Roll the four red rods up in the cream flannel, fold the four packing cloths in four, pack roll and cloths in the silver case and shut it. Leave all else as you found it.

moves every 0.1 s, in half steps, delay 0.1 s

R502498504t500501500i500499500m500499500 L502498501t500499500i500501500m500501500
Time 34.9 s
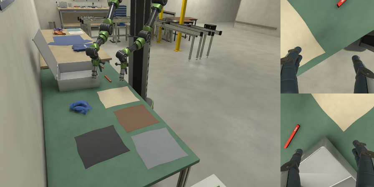C530 R407666615500600500478500402126t500425646i512574647m488574647e421579677 L466676630500600500522500598126t500575645i512426647m488426647e512592678

R508500503500502500500 L504500500500502500500
R515504502497504501500 L507502500500504500500
R529514499494510501500t500504501i500497501m500497501 L513508499498510499500t500497501i500503501m500503501
R542524501493518500500t500514504i500489503m500489503 L518512497498516499500t500488504i500509503m500509503
R556532505493524500500t500504500i500496500m500496500 L527518495498522499500t500495500i500505500m500505500
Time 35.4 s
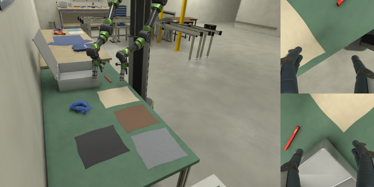C530 R410667615500600499475499403126t500428646i512571647m488571647e423581678 L467677629500600500525500597126t500573646i512428647m488428647e512592677

R567540509494530498500t500501499i500498499m500498499 L533522492500528500500t500497501i500502501m500502501
R572546517496534500500t500498497i500500498m500500498 L536524492500532500500t500491502i500507502m500507502
R572548529498538499500t500501499i500498499m500498499 L539524491500536500500t500499499i500502499m500501499
R566550542504538498500t500503499i500497499m500497499 L539522491500540500500t500496498i500506498m500506498
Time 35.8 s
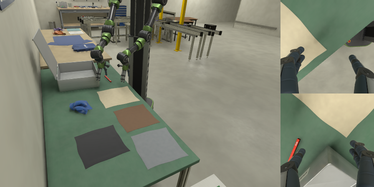C530 R420674616499600496458496409116t500433646i512566647m488566647e427585682 L472681628500600500540500592112t500564648i512435649m488435649e513591676

R557550555508536498500t500504500i500496500m500496500 L536518492500542500500t500500499i500500499m500500499
R545546564511534497500t500504500i500496500m500496500 L531514491500542500500t500486501i500509501m500510501
R532542572511532497500t500505500i500495500m500495500 L528510489500540500500t500498499i500503499m500503499
R521534575508530498500t500505500 L521508489500538500500i500501499m500501499
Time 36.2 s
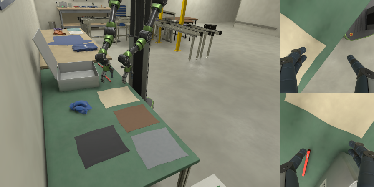C530 R429683625499600501440500420107t500437646i512562647m488562647e429590689 L478684626500600500561500579099t500557648i512441648m488441648e513591676

R513526577503530499500t500504500i500495500m500495500 L515504488499536502500t500502498i500500498m500500498
R508518578500530500500t500504500i500495500m500495500 L509502489499538502500t500498499i500503499m500502499
R502510579497528501500t500505500i500495500m500495500 L506500490497538501500m500504500
R498504582494526501500i500495500m500495500 L505500492497540501500t500496500i500505500m500505500
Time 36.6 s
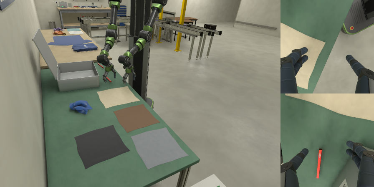C530 R431687637500600503427502431096t500442646i512556647m488556647e430599705 L480685624499600500577501564097t500557646i512444647m488443647e513591676

R496502585494520501500t500505500i500495500m500495500 L503500492497542501500t500496500i500505500m500505500
R491504589497516501500t500505500i500495500m500495500 L502502494497542501500t500496500i500505500m500505500
R485508592498512499500t500505500i500495500m500495500 L499502494498544499500t500496500i500505500m500505500
R475508596500508500500t500505500i500495500m500495500 L496502495498544499500t500496500i500505500m500505500
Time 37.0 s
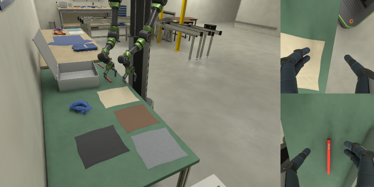C530 R430688651500600500420500440085t500448646i512550647m488550647e432605723 L481685622498600499590502544087t500553646i512449646m488448647e513592678

R469508598500506500500t500505500i500495500m500495500 L495500497498544499500i500503500m500503500
R462506601500506500500t500505500i500495500m500495500 L492500497498544499500t500487500i500510500m500509500
R458506604499506502500t500505500i500495500m500495500 L494500498498544499500t500497500i500503500m500504500
R457504603499506502500t500505500i500495500m500495500 L491500499499544497500t500496500i500504500m500504500
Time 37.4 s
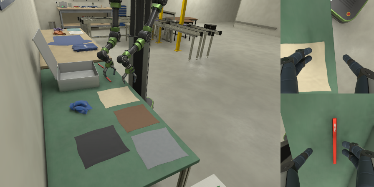C530 R424690667500600500417500444074t500454646i512545647m488545647e434606738 L479686621499600499598501520073t500545646i512456646m488455647e512592680

R456504600502506501500t500505500i500495500m500495500 L491500499501544498500
R455504597t500505500i500495500m500495500 L491500499501542498500
R453506598502504501500t500505500i500495500m500495500 L491500499503542499500
R449506600t500505500i500495500m500495500 L489500498503540499500t500497500i500502500m500502500
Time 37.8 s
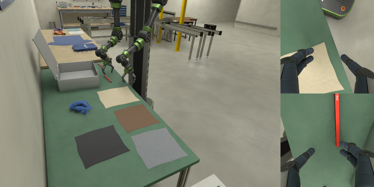C530 R417691684500600500416500446062t500459646i512539647m488539647e439606748 L478686621500600500600500495071t500544646i512457646m488456647e511593681

R444506607501502503500t500505500i500495500m500495500 L488498497502540501500t500493499i500506500m500506500
R446504612t500505500i500495500m500495500 L486500496502542501500t500497500i500503500m500503500
R449504615t500505500i500495500m500495500 L484500495502544504500t500500499i500501500m500501500
R452502609t500505500i500495500m500495500 L481500493502546504500t500502500
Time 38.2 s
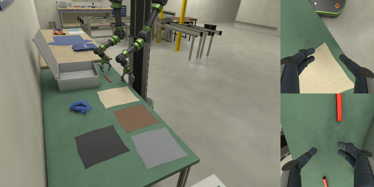C530 R407692701500600500415500447051t500465646i512534647m488534647e447605754 L475686620500600501596501471063t500540645i512461646m488460647e511594683

R454500603502498501500t500505500i500495500m500495500 L479498492501548503500t500501500
R454500596502496501500t500505500i500495500m500495500 L478498491501550503500
R450498591t500505499i500497499m500497499 L477498488499550502500t500499500m500501500
R447498592501494503500t500513497i500490498m500490498 L477498488499548502500
